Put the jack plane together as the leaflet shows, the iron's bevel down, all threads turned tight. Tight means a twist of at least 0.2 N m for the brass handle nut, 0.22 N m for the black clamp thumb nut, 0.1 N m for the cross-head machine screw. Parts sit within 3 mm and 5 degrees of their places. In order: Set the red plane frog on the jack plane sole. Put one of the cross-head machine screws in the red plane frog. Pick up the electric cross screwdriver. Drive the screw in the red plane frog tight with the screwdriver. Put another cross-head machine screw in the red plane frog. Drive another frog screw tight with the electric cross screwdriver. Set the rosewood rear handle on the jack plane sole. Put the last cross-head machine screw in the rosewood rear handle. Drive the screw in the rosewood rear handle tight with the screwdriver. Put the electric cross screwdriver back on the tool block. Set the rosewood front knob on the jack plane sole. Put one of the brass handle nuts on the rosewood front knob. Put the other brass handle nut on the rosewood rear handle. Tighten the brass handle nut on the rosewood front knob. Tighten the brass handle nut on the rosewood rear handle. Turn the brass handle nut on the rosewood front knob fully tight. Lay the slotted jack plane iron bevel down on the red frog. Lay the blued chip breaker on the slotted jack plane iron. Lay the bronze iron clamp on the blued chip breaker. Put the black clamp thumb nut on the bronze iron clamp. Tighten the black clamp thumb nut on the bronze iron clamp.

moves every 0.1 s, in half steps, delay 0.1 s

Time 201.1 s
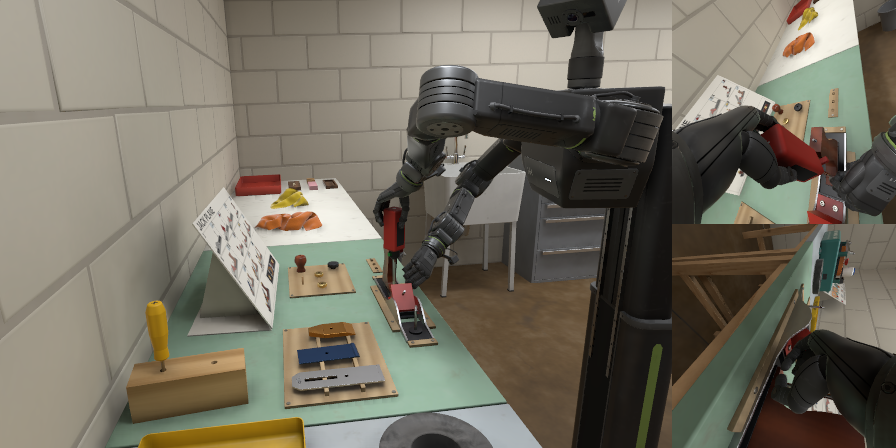C516 R541625522427567507490500400001t515530590i516549592m505537562r492534556l482533550e610569602 L535579522502600504573501432035t505485603i518439605m505437606r489438603l476442592e545506435

R489512495
R492508497
R497504498502500501500
hold
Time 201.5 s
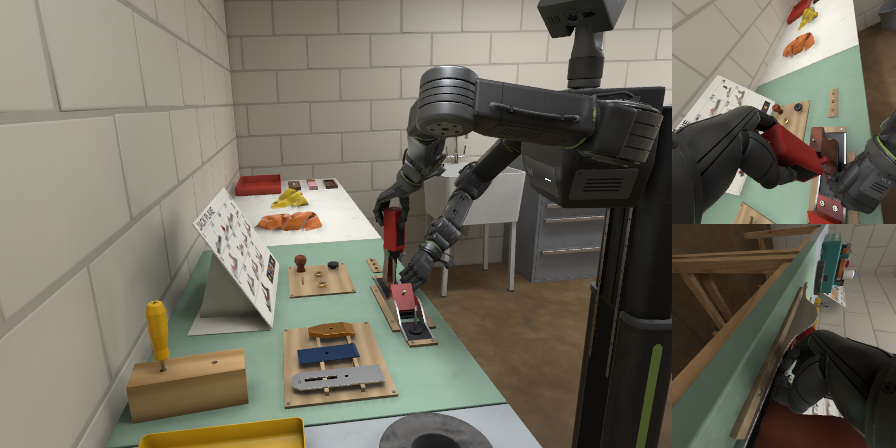C516 R539626521426567506491499400001t514530590i516549592m505537562r492534556l482533550e609569601 L535579522502600504573501432035t505485603i518439605m505437606r489438603l476442592e545506435

hold
hold
R501498498
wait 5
R501498498
R499498497
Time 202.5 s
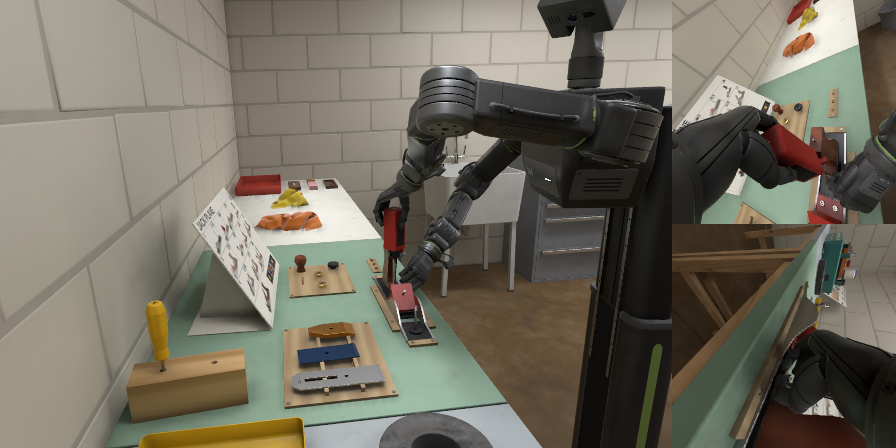C516 R538626521426567506491500400001t514530590i516549592m505537562r492534556l482533550e608569601 L535579522502600504573501432035t505485603i518439605m505437606r489438603l476442592e545506435

R498498499
R498500499
R498500499
R497500498
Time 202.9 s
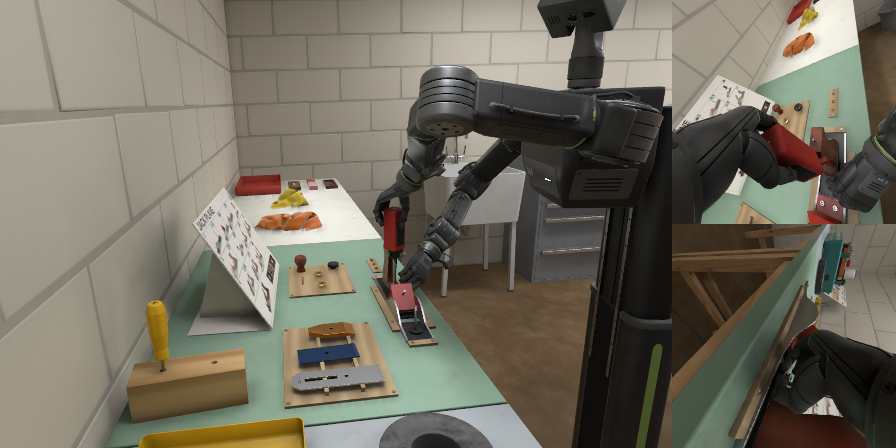C516 R538626521426567506491500400001t515530590i516549592m505537562r492534556l482533550e608569601 L535579522502600504573501432035t505485603i518439605m505437606r489438603l476442592e545506435

hold
R497498498
hold
Ri499500500
